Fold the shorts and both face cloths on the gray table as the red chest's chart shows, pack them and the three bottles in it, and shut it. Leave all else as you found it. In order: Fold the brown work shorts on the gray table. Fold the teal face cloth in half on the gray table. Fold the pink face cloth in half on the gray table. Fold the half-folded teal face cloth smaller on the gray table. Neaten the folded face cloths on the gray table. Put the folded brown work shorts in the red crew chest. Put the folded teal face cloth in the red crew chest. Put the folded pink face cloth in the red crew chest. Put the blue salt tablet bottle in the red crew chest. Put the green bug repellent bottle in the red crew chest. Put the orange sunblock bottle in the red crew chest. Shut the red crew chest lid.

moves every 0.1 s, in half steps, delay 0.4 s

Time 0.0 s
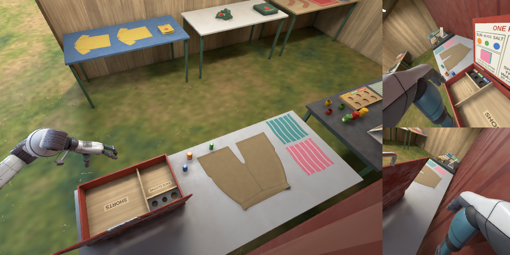C552 R456735248500600500592500539119t521486652i530630654m506630655e368767256 L381734377501600500408500461119t522514652i530370654m506370654e267745397

hold
E508499
E529498
E559495
E593492
E623490
E646488
E658487
E660487
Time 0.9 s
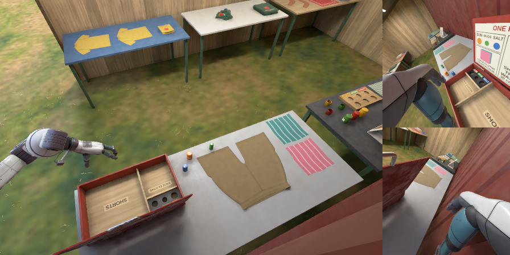C552 R456735248500600500592500539119t521486652i530630654m506630655e368767256 L381734377500600500408500461119t522514652i530370654m506370654e267745397

E650488
E631489
E602492
E566495
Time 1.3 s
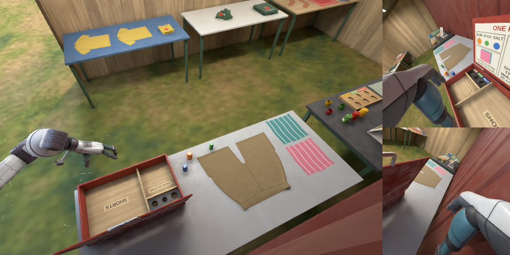C552 R456735248500600500592500539119t521486652i530630654m506630655e368767256 L381734377500600500408500462119t522514652i530370654m506370654e267745397

hold
hold
hold
hold
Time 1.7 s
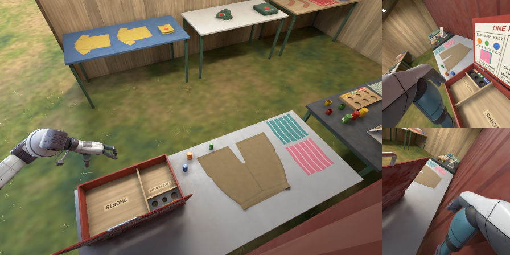C552 R456735248500600500592500539119t521486652i530630654m506630655e368767256 L381734377500600500408500461119t522514652i530370654m506370654e267745397

hold
hold
hold
E491499
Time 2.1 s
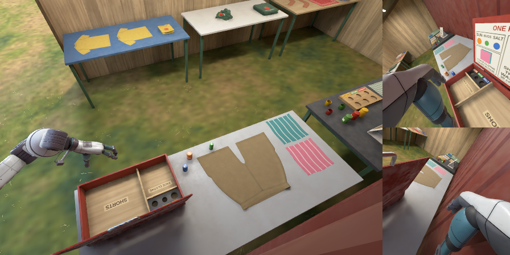C552 R456735248500600500592500539119t521486652i530630654m506630655e368767256 L381734377500600500408500461119t522514652i530370654m506370654e267745397

E470499
E439498
E405498
E375497
E353497
E341497
E338497
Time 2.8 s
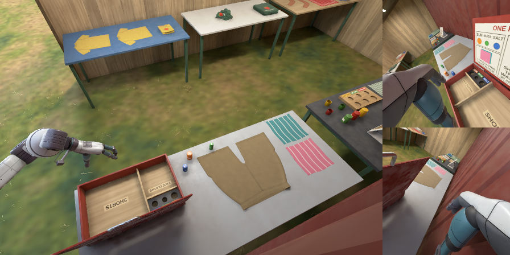C552 R456735248500600500592500539119t521486652i530630654m506630655e368767256 L381734377500600500408500461119t522514652i530370654m506370654e267745396

E346497
E363497
E390498
E424498
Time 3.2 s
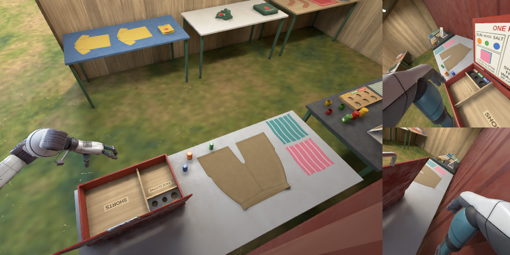C552 R456735248500600500592500539119t521486652i530630654m506630655e368767256 L381734377500600500408500461119t522514652i530370654m506370654e267745396

hold
hold
hold
hold
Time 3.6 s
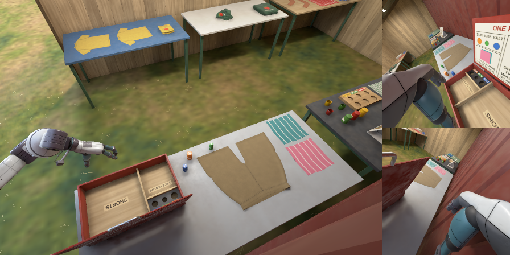C552 R456735248500600500592500539119t521486652i530630654m506630655e368767256 L381734377500600500408500461119t522514652i530370654m506370654e267745397

hold
hold
hold
B498500500
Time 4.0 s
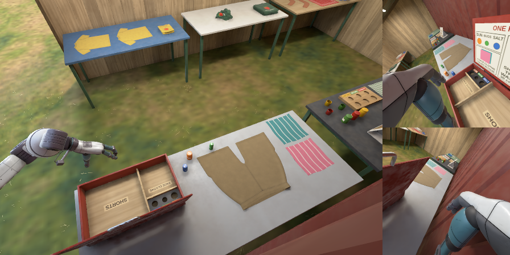C552 R456735248500600500592500539119t521486652i530630654m506630655e368767256 L381734377500600500408500461119t522514652i530370654m506370654e267745397

B493500500
B485501500
B475502500
B466502500
B457502501
B450503501
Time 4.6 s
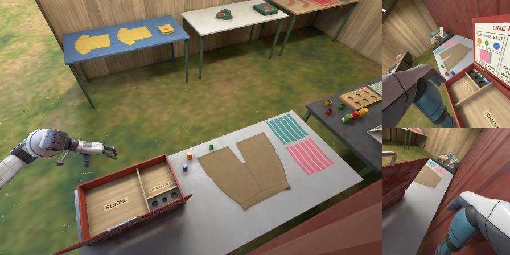C552 R456735248500600500592500539119t521486652i530630654m506630655e367767255 L381734377500600500408500461119t522514652i530370654m506370654e266745396

B444504501
B438504500
B433504500
B430504500
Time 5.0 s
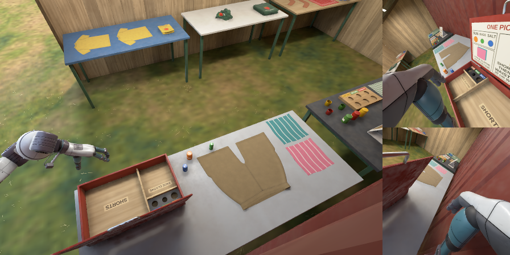C552 R441735243500600500592500539119t521486652i530630654m506630655e350767250 L366734372500600500408500461119t522514652i530370654m506370654e248745390

B427504501
B426505501
B425505501
B426505500
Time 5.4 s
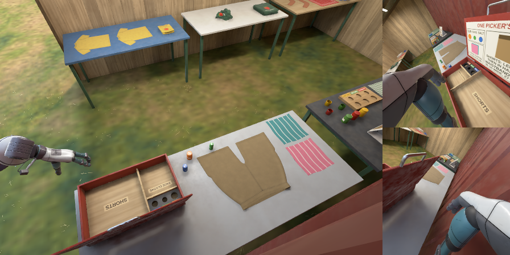C552 R420735236500600500592500539119t521486652i530630654m506630655e331767243 L345734365500600500408500461119t522514652i530370654m506370654e230745384

B428504501
B431504501
B435504501
B440504500
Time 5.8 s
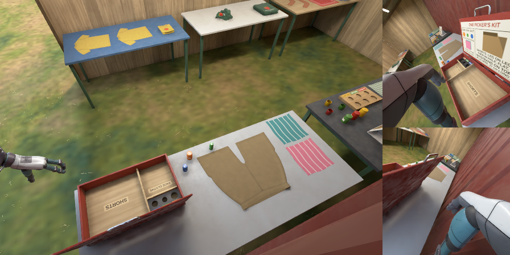C552 R388735225500600500592500540119t521486652i530630654m506630655e295767231 L312734354500600500408500461119t522514652i530370654m506370654e194745371

B446503500
B453502500
B461502500
B470502500
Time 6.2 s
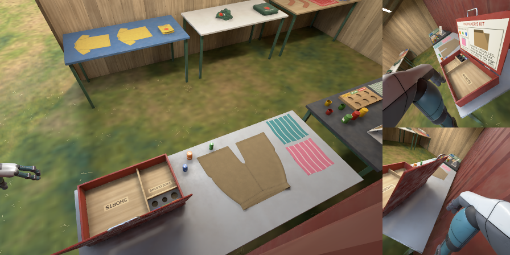C552 R361735216501600500592499540119t521486652i530630654m506630655e270767222 L285734345501600500408501461119t522514652i530370654m506370654e168745363

B479502501
B487501501
hold
B500501499
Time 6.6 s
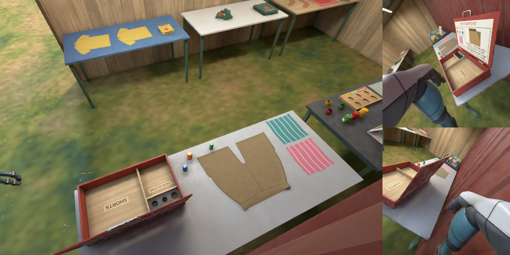C552 R343734209501600501592499540119t521486652i530630654m506630655e254767217 L267733338501600500408501461119t522514652i530370654m506370654e152745357

B501502499
B500504499
B500506500
B500508500
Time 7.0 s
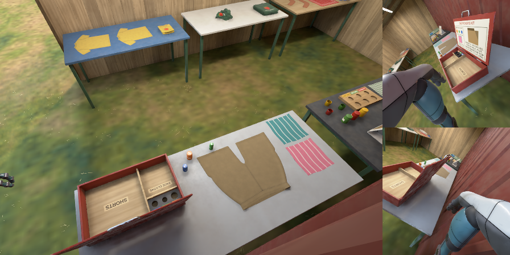C552 R339735209501600500592499540119t521486652i530630654m506630655e251767216 L263734337501600500408501461119t522514652i530370654m506370654e149745356

B500509499
B500510499
B501512498
B501514498
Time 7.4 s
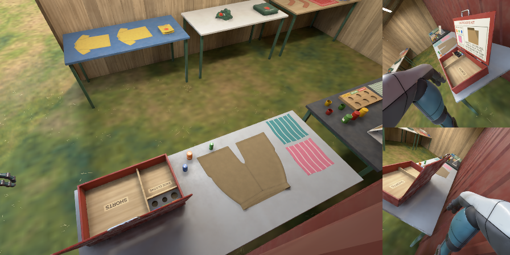C552 R340735209500600500592500540119t521486652i530630654m506630655e251767217 L264734338500600500408500461119t522514652i530370654m506370654e149745357

B501515498
B501516499
B501518498
B501520498
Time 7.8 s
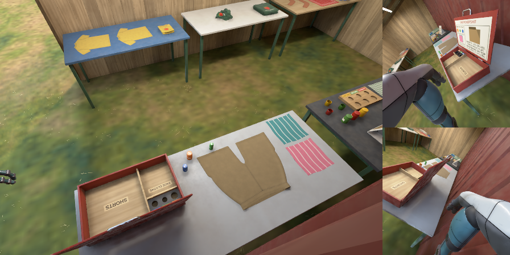C552 R338735213500600500592500540119t521486652i530630654m506630655e249767221 L262734342500600500408500461119t522514652i530370654m506370654e148745361

B501521497
B501522498
B501523497
B501525497
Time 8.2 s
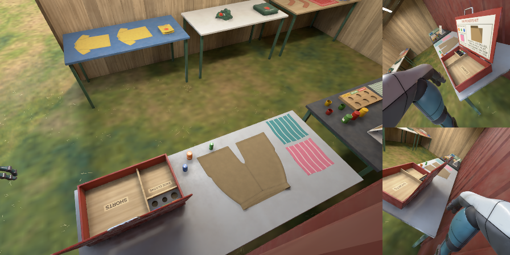C552 R336735219500600500592500539119t521486652i530630654m506630655e247767228 L261734348500600500408500462119t522514652i530370654m506370654e146745369

B501526497
B501527497
B502529497
B502530497
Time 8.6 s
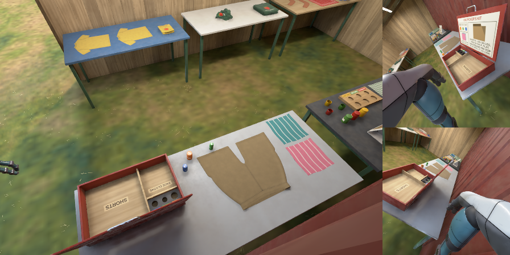C552 R333735225500600500592500538119t521486652i530630654m506630655e245767234 L259734355500600500407500462119t522514652i530370654m506370654e145745375

B502531497
B502532496
B502533496
B502534496
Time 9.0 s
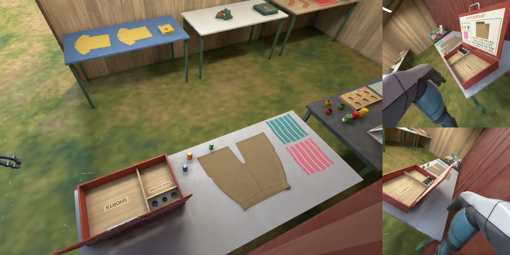C552 R329735234500600500593499537119t521486652i530630654m506630655e240767246 L256734365500600500407500463119t522514652i530370654m506370654e142745389

B502535496
B502536496
B502537496
B502538496
